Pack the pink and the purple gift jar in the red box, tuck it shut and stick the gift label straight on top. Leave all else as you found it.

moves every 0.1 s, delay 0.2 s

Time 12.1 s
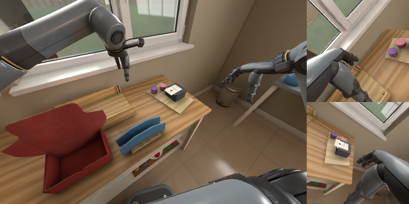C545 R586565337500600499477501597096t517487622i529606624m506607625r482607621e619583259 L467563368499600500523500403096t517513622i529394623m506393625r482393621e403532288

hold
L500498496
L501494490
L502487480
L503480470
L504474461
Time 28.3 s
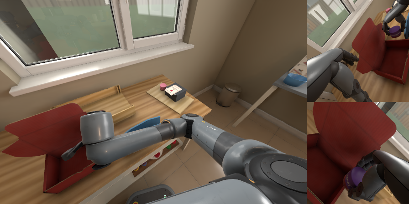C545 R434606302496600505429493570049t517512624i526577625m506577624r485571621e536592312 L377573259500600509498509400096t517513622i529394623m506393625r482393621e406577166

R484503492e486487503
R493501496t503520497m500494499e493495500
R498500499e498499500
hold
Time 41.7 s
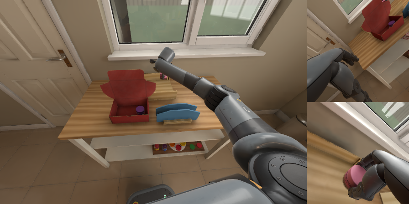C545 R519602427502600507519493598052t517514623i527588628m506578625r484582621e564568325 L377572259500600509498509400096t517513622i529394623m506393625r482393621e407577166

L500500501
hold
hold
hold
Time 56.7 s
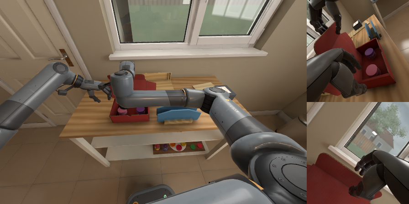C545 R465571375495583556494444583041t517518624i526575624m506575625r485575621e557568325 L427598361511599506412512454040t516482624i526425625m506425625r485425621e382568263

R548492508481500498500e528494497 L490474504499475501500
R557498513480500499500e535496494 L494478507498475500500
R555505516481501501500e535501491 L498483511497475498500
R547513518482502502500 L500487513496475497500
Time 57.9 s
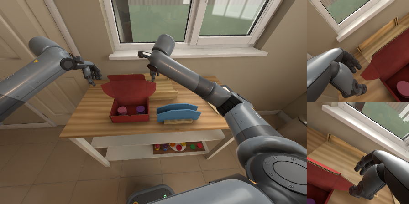C545 R498581386486599500501501600040t517518624i526575624m506575625r485575621e576573319 L423577374513599502503502400040t516482624i526425625m506425625r485425621e384558270

L507507516499494500500
L505507512
hold
L501501501
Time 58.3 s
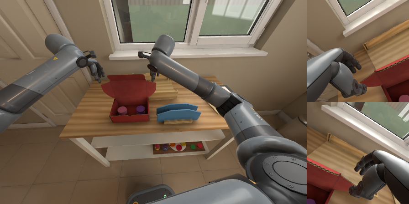C545 R498581386486599500501500600040t517518624i526575624m506575625r485575621e576573319 L426579382513599502517499401040t516482624i526425625m506425625r485425621e389559276

hold
hold
hold
hold
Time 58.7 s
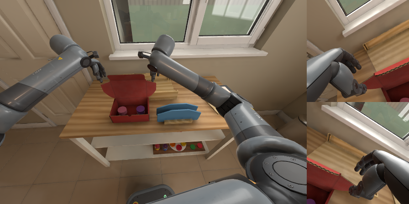C545 R498581386486599500501500600040t517518624i526575624m506575625r485575621e576573319 L426579383513599502517500401040t516482624i526425625m506425625r485425621e389559276

L499500500
hold
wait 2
R499503499501500500500t500506500i500495500m500494500r500495500 L500503499501500500500t500494500i500505500m500506500r501506500
R498507497t500512500i499490500m500488500r501489500 L502508498t500488500i499511500m500511500r501511500
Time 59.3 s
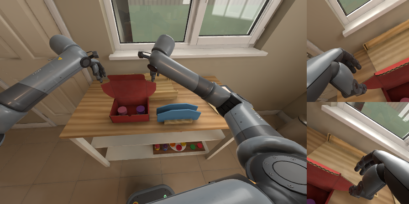C545 R498581386486599500501500600040t517518624i526575624m506575625r485575621e576573319 L426580383513599502517500401040t516482624i526425625m506425625r485425621e389559276

R497513496502500500500t500512500i499489500m500488500r501489500 L503515498502501500500t500488500i499512500m500512500r501512500
R496518496t500511500i499489500m500489500r501488500 L505520498t500489500i499511500m500511500r501511500
R496522497502500500500t500503500i500496500m500494500r500495500 L504524499502500500500t501498499i500501499m500501499r500505500
R497522499t500504500i500495500r500496500 L504523500t501493498i500504499m500503499r500504500e498508495
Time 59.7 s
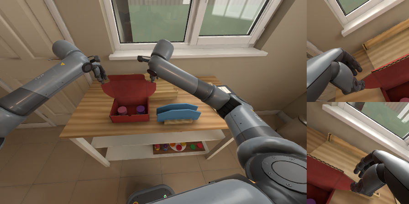C545 R497587385486599503501498600014t517531624i525563625m506562625r486562621e577576318 L427586382513599504516502401014t516469624i525438625m506438625r486438621e388562275

R498518499t500502499i500499500m500499499r500495500 L503519500t500498500i500502500m500502500
R498513500500501501500t501507498i500496499m500498499 L501513500t500498500i500502500m500502500r500501500
R498508500500502501500t501509498i500495499m500497499r500499500 L501508500500499499500t501494498i500504499m500502499
R499505499500504501500t501508497m500497499r500500499 L501504500500497499500t500501500i500499500m500499500
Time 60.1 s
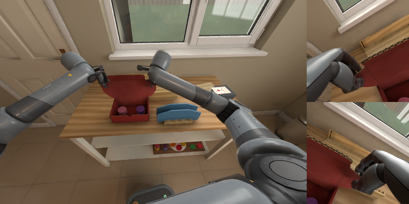C545 R496594385486599504502497600009t517535623i525560624m506559624r486558621e577579316 L428593382513599505516503401009t517466623i525440624m506440624r486441621e388566273

R500502499499508502500t500506498i500496499 L500502499500492498500t500497499i500502500m500501500
R501502498499513504500t500502499i500498499m500498499r500499500 L500502498500486496500t500493498i500504499m500503500
R501502497498519506500t500501500i500499500m500498500e493504501 L500501497499481494500t501488497i499507498m500504499
R501502496497523507500i500501500r500499500 L500501495498478493500r500503499
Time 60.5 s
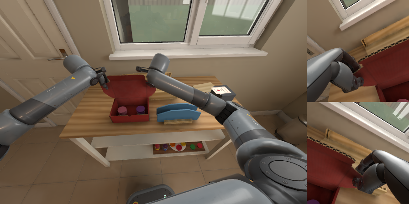C545 R496595385483598505513498599001t517540622i524556623m506557624r486559621e576581316 L428595382516598507528503404005t517463622i524442624m506441624r486440621e388567273

R500502495497524508500r500498499 L501501495498476492500i500504499m500503499r500503499
R500502494496524509500t500501500m500499500 L501501495498476491500t501492498i500502500
R499502493495524509500t500501500r500499500 L502502494497476490500t501494498i500500501r500503499
R499502493494524509500t501500500 L503502494496476490500t501496499i500498501m500501500r500502499
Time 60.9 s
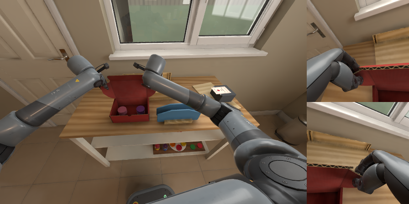C545 R496595383473596508546505589003t517538622i524557623m506557624r486559621e571584316 L429595380525596512558495419000t516462622i524447623m506443624r486439621e390570274

R498503494493524510500t501500500i500501501m500501500 L503502494495477489500t502498499i500497501m500500501
R497503495493524510500t501500500 L504502495494477489500t502499500m500499501r500501500e508501508
R496502495492523510500e487500503 L505502496493477489500t502500500i500498500r500501500
R495501495491522510500t500500501i500501500m500499500e500484509 L505501496493477489500i500498500
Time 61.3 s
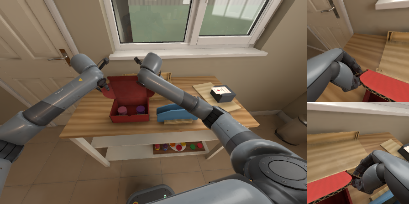C545 R495596380463592511572521567006t517536623i524558624m506558624r486560621e563588316 L430595377535592516580479444003t516463623i524444624m506442625r486438621e393572276

R495501495490523509500e507473513 L506501497492478490500t501500500
R496500496490523508500e506472512 L507501498491478490500
R495500496490520508500t500501499e502478509 L507501497491480490500i500499501
R495500497491518507500e500483507 L506500498492482491500e510496510
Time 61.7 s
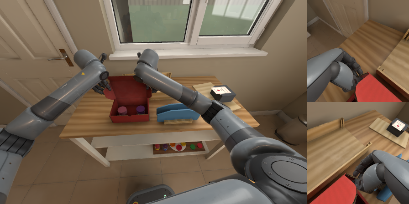C545 R492596378454588513586540532008t517534624i525558624m506558625r486561622e564579320 L433595376544588519589460480006t517465623i524442624m506441625r486438621e398572281

R497500498493513505500e499489504 L505500498494487494500r500501500e505493508
R498500498495508504500 L503500498496492497500e501492504
Rt502504499i500499500 L502500499498496498500
R500499499499501501500t502507499i500498500 Lt500499500
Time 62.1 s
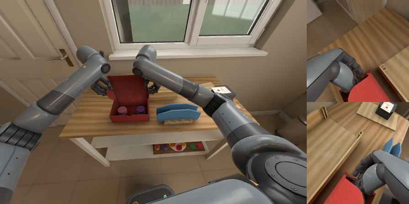C545 R491596377451586513587548514010t516533624i525559624m506559625r486560622e563575322 L434595375547586520588453499009t517466623i525442625m506440625r486438622e400570284

Rt502508498m500497499
R500500500 L500500500
Rt501505499m500497499e504497500
R501500501502498500500t500501500m500499500r500499500 L499500500501503500500t500499500m500501500
R503500501504494500500t500499500i500501500m500501500r500501500e512493500 L498500500503507501500t500501500i500499500m500499500r500499500
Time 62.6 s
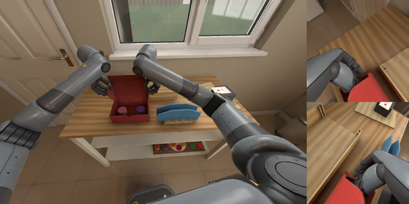C545 R491596377451586513587548514007t516534623i524557624m506559625r486561622e564574322 L434595375547586520588452499010t516467624i525442625m506440625r486438622e400570284

R505500501506488500500t500498500i500502500m500502500r500502500e521490498 L495500500507512502500i500498500m500498500r500498500
R506499502509483499500t500498500i500503500m500503500r500502500e525494495 L493500500509517502500t500502500i500497500m500497500r500497500
R507499502511479498500t500497500i500504500m500503500r500503500e526497493 L493499501511522503500t500503500i500497500m500497500r500497500
R507498502512476498500t500494500i501507500m500507500r499506500 L493498501512524504500t500506500i501493500m500494500r500495500
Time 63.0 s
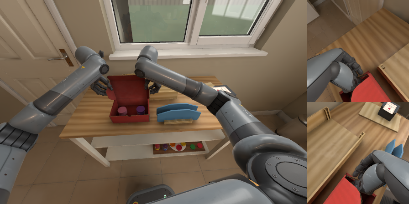C545 R492596377450586513585545528011t516532624i524558624m506560625r486562622e571571321 L433595375548586520588455484012t516468624i525441625m506439625r486436622e396571280

R508495501513475497500t501489500i501512501m500511500r499510499 L493494500512524505500t500510500i501489500m500490500r499493499
R508491500513475496500t501485500i502516501m500515500r499515499 L493491499512524506500t501514500i501485500m500486500r499487499
R508486499512476495500i501514500m500513500 L493486498511525506500t501512500i501487500m500488500r499488499
R508481498511476495500 L492481497510525506500r499493500
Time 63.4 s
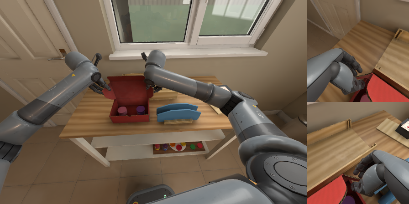C545 R496594378450586510567531567033t517522624i526570625m506571625r485572621e582570317 L429593375548586517576469443032t516478624i526429625m506429625r485428621e389571272

R509477497510475495500r500502500 L491477496510525506500m500497499e486489484
R511477498510474495500e522490488 L490477497510526507500
R514480504510474494500 L486480502509526507500
R516486510509474494500 L483485508507526507500
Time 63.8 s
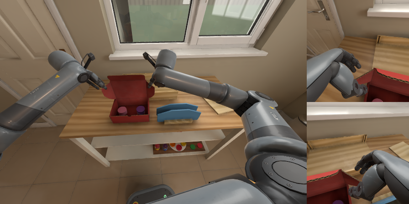C545 R499586377453588506543517589048t517515624i526578624m506580625r484580621e592565313 L426586374546588513554483418047t517485624i526421625m506421625r485421621e383568265

R517491516507475494500 L481491514506525506500
R517496519505477495500 L481496516505523506500
R513497516504483496500 L485498513504517504500
R509499509503490498500 L491499508503511503500
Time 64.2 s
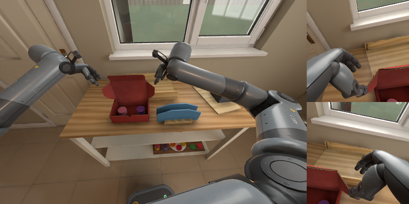C545 R507581383460592499503502600048t517515624i526579624m506580625r485579621e599561308 L417580379539592505517498401047t517485624i526421625m506421624r485421621e384565267

R504499503502495499500 L495499503
hold
R500500500 L500500499500500500500
hold
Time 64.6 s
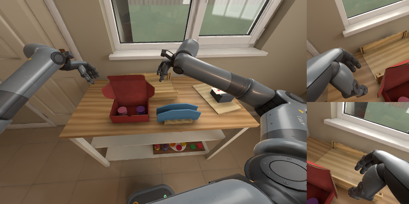C545 R510580385462593498493499600048t517515624i526579624m506580625r485579621e600561307 L415580381537593503507500400047t517485624i526421625m506421624r485421621e385564269

R500501500
R499505499502499501500 L501504500502501500500
R497510499504498502500 L503510499504502499500
R495519498507496504500 L505520498508504497500
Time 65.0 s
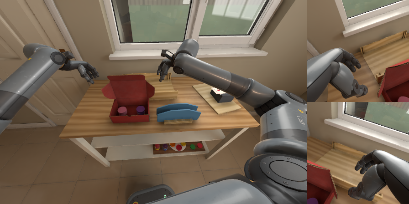C545 R509581385462592499492498600048t517515624i526579624m506580625r485579621e600561307 L415580381538593504506501400047t517485624i526421625m506421624r485421621e385565269

R493526497511495505500 L507526498512505496500
R490528496512494505500 L511529498512506496500
R485525494511493505500 L516525498512507496500
R480518495508494504500e497518497 L520518499509507498500e501513491
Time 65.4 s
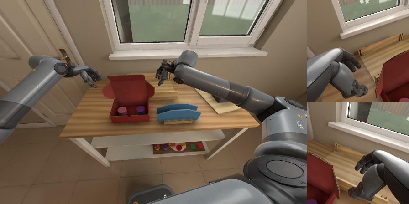C545 R506591385456589508486484598048t517515624i526579624m506580625r485579621e603569302 L418590381543589514500516401047t517485624i526421625m506421624r485421621e383573262

R477510496506495502500 L524511499506506499500e502508498
R475504496504495500500 L526504499504505500500
R474503495503495500500 L526502499503504501500
R477502493504496500500 L524501496503504501500
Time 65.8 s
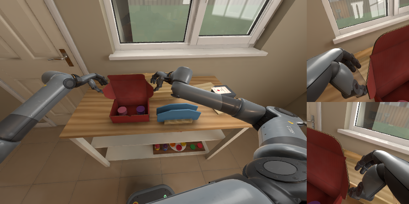C545 R497596383452587513478474594050t516513624i526579624m506580625r485579621e600575303 L428595380546587520491526404048t516486624i526421625m506421624r485421621e384578261

R482502490504497499500t501502500 L520503492504504501500
R487503485506498499500 L514504488505502502500
R492505481508498498500m500499500 L508505484507501503500
R496508480510498498500t502502500i500500501 L505507481510501503500t502498499
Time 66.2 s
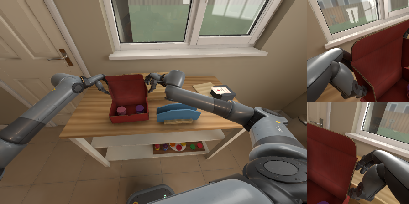C545 R490596380453587515474469592049t516514624i526579624m506580625r485579621e596579304 L436596378545587522486531406049t516487624i526421625m506421624r485421621e384581258

R498510480512499497500 L503509481512501504500
R498512480513499496500 L503512482513501505500
R498513481513499496500i500498500 L504513483513501506500t502498500
R497515481512499495500e501516486 L504514483512500508500
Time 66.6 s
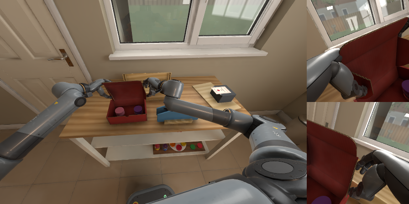C545 R489600372456584531471454584048t517515623i527581625m506579625r485579621e598586298 L438600370540584536482546413048t516486623i526421625m506421624r485421621e382586248

R497516481511499493500 L504514483510500509500
R497517481507499490500i499493500 L504515484507500510500
R497518482503498488500t500503500i500496500m500498499r500497500 L503516486503500512500t501499501
R498517485498497486500t500507499i499492500r500499500 L501518488498500514500
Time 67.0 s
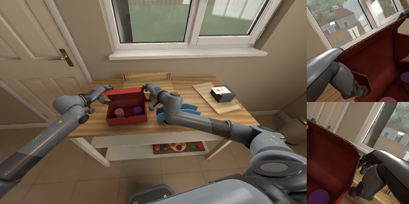C545 R489603366463581545468443576052t518516623i527589625m506579625r485579621e598592293 L438603364532582548476556421048t517486623i527421625m506421624r485421621e384592239

R498515487494497485500t500512498i499490500m500497499r500501500 L501519490494500514500i500502500
R497513490493497487500t500511498i499487500m500497499r500501500 L501520493492500512500
R496513492493496490500t499493501i499486501m500502501r500501500 L502521495493501510500t500496500i500502500m500501500r500504500
R495509494i499486501m500503501 Lt500492499i500505500m500502500
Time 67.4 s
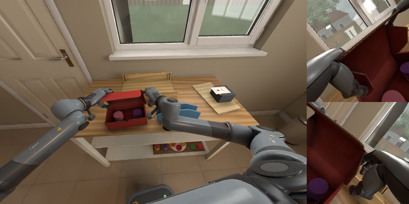C545 R491607361478587544458451577041t518526622i528590624m506576624r485579621e598589297 L437604359519588545467548419050t518487624i527418625m506421624r485421621e381588238

Ri499485500 L503520498t500489499i499507500m500503500
Ri498482500 Lr500502500
R494508496t500498500i498484499 Lt500495499i500506500m500501500
Ri499485499 Lt500499500i500504500m500499500
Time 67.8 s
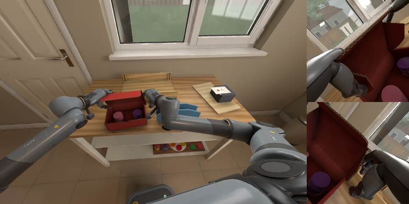C545 R491608361480589541456454578050t517516624i527585625m506579625r485579621e598587297 L437604358517589542465546418044t517482624i527418624m506423624r485424621e380586239

Ri499487499 Lt500501500i500503500m500498500
R495506496i499487499 L502519500t500503500i500502500
R497505498 L502517501
R499504500 L501513502t500502500m500499500
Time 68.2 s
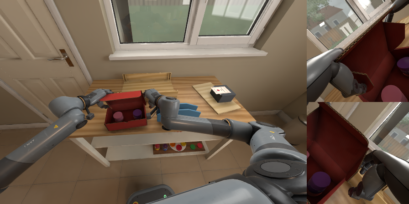C545 R491608361480589541456455578047t517515624i526577624m506579625r485579621e598587298 L437604358517589542464546418045t517482623i527417624m506422624r485425621e380586239

R504500503i499493499 L499507503498498504500
R508496507498498499500i500496500 L496501504498497503500t501501500i500502500
R511491513497499502500i500501500 L491494507498495499500t501500500
R512489518495501506500i501508501 L485488510498494495500t501499500
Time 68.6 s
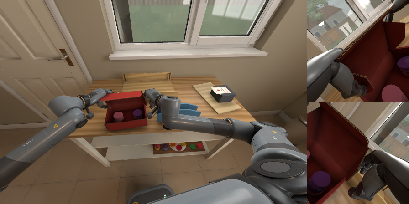C545 R493607361480590538454457578043t517514624i526569624m506579625r485579621e600585297 L437603358516590540465543417049t516485623i527418624m506422624r485425621e380585239

R510489520493501509500i501509501e507486500 L479487509497492491500t500499500i500502500r500496500
R506489520492501511500e505488501 L473488507495490487500r500495500
R504489517492502512500e503492501 L472492503495490486500
R502494509495501508500e502497499 L483496501497493492500r500498500
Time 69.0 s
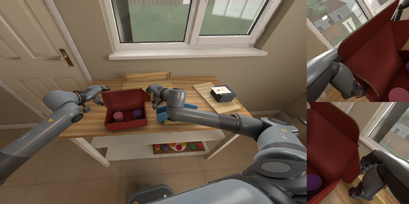C545 R497603368471591531459459581047t517514624i526577625m506579625r485579621e603579296 L430599361522590538477543412048t516486623i527420624m506421624r485424621e379583239

R501499503
hold
hold
R500500500500500500500 L500500500500500500500
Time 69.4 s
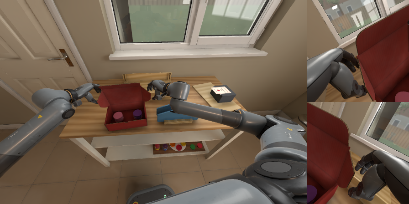C545 R497601371463589526464460584048t517514624i526578625m506579625r485579621e604579297 L424598362528589536489541409048t516485623i527421624m506421624r485421621e379583238

R499499500499500501500 L500500500499500499500
R497498501498501502500 L500499500499499497500
R495497502496501505500 L500499500497497494500
R492496503493502508500 L500500500495495491500
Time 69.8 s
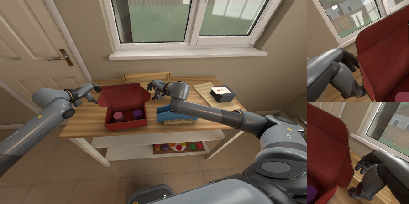C545 R496601371462589525465461585048t517514624i526578625m506579625r485579621e603579297 L424597362530589536490540409048t516485623i527421624m506421624r485421621e379583238

R489496502492502508500 L501500500495495490500t501500500
R486496500493500508500 L504500500495496491500
R484496497496499506500 L509499499497499493500
R483498494499498503500 L514499499500502497500
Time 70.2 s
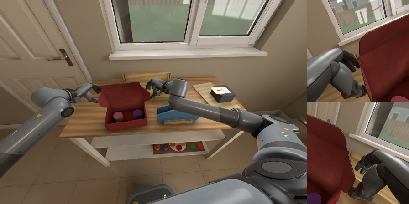C545 R492599372454587517470466589048t516514624i526578625m506579625r485579621e601581299 L425597362538587532500535406048t516485623i527421624m506421624r485421621e380585239

R484500492501496501500 L516500500501503500500
R485501492502496500500 L516499501502503501500
R487501494502497499500 L514499501502503501500
R491500497502498499500 L509500501
